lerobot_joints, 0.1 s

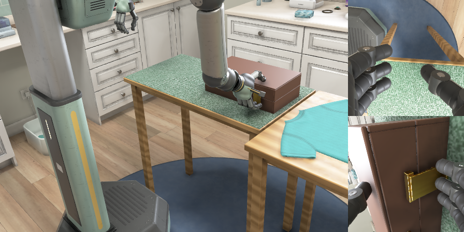R joints 50 87 -123 104 42 -13 -100, 432 -506 871, 84 1 -54, -54 0 -84, 76, tips 0 -51 145, 23 43 146, 0 43 146, -23 47 147. L joints 105 53 -118 121 -72 0 -23, 434 269 991, 0 0 -100, 100 2 0, 35, tips 0 27 145, 23 -25 147, 0 -25 147, -23 -25 146. Torso joints 821. Base. Camera -583 -1196 1462, 57 66 -49, 73 -68 -8
{"right_j1.pos": 49.8, "right_j2.pos": 86.9, "right_j3.pos": -123.4, "right_j4.pos": 104.5, "right_j5.pos": 42.4, "right_j6.pos": -13.1, "right_j7.pos": -99.9, "right_grip.pos": 61, "right_thumb_x.pos": 0.0, "right_thumb_y.pos": -51.0, "right_thumb_z.pos": 144.6, "right_index_x.pos": 23.0, "right_index_y.pos": 43.0, "right_index_z.pos": 146.3, "right_middle_x.pos": 0.0, "right_middle_y.pos": 43.1, "right_middle_z.pos": 146.2, "right_ring_x.pos": -23.0, "right_ring_y.pos": 47.3, "right_ring_z.pos": 146.6, "left_j1.pos": 105.5, "left_j2.pos": 53.1, "left_j3.pos": -118.0, "left_j4.pos": 121.0, "left_j5.pos": -72.2, "left_j6.pos": 0.1, "left_j7.pos": -23.2, "left_grip.pos": 27, "left_thumb_x.pos": 0.0, "left_thumb_y.pos": 27.1, "left_thumb_z.pos": 145.0, "left_index_x.pos": 23.0, "left_index_y.pos": -24.7, "left_index_z.pos": 146.8, "left_middle_x.pos": 0.0, "left_middle_y.pos": -25.2, "left_middle_z.pos": 146.8, "left_ring_x.pos": -23.0, "left_ring_y.pos": -25.3, "left_ring_z.pos": 146.4, "t1.pos": 820.6, "forward.pos": 0.0, "left.pos": 0.0, "turn_left.pos": 0.0}

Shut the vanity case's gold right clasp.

{"right_j1.pos": 46.1, "right_j2.pos": 81.5, "right_j3.pos": -125.1, "right_j4.pos": 98.8, "right_j5.pos": 53.0, "right_j6.pos": -12.6, "right_j7.pos": -99.0, "right_grip.pos": 62, "right_thumb_x.pos": 0.0, "right_thumb_y.pos": -48.1, "right_thumb_z.pos": 144.7, "right_index_x.pos": 23.0, "right_index_y.pos": 48.0, "right_index_z.pos": 146.4, "right_middle_x.pos": 0.0, "right_middle_y.pos": 47.7, "right_middle_z.pos": 146.5, "right_ring_x.pos": -23.0, "right_ring_y.pos": 46.4, "right_ring_z.pos": 146.6, "left_j1.pos": 105.4, "left_j2.pos": 52.7, "left_j3.pos": -118.0, "left_j4.pos": 120.5, "left_j5.pos": -72.3, "left_j6.pos": 0.4, "left_j7.pos": -23.3, "left_grip.pos": 27, "left_thumb_x.pos": 0.0, "left_thumb_y.pos": 27.6, "left_thumb_z.pos": 144.6, "left_index_x.pos": 23.0, "left_index_y.pos": -24.8, "left_index_z.pos": 146.8, "left_middle_x.pos": 0.0, "left_middle_y.pos": -25.3, "left_middle_z.pos": 146.7, "left_ring_x.pos": -23.0, "left_ring_y.pos": -25.9, "left_ring_z.pos": 146.2, "t1.pos": 819.9, "forward.pos": -0.1, "left.pos": 0.0, "turn_left.pos": 0.0}
